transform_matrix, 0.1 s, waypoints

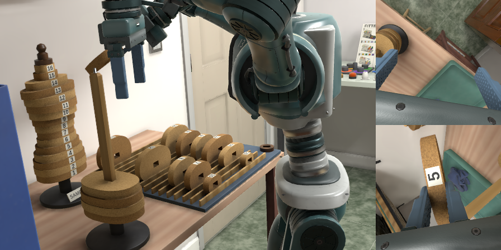R 447 -15 486, 82 18 -55, -56 0 -83, 21. L 316 327 469, 0 0 -100, 0 100 0, 110. Base. Camera 64 1143 654, 18 -94 -31, -98 -16 -8
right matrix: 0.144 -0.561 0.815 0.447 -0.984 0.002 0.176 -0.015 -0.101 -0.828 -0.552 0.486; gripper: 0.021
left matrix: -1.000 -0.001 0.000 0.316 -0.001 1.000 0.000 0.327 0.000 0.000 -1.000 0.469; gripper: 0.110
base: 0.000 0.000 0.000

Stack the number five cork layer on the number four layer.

right matrix: 0.356 -0.332 0.873 0.446 -0.930 -0.037 0.365 0.031 -0.089 -0.942 -0.322 0.509; gripper: 0.000
left matrix: -1.000 -0.001 0.000 0.316 -0.001 1.000 0.000 0.327 0.000 0.000 -1.000 0.468
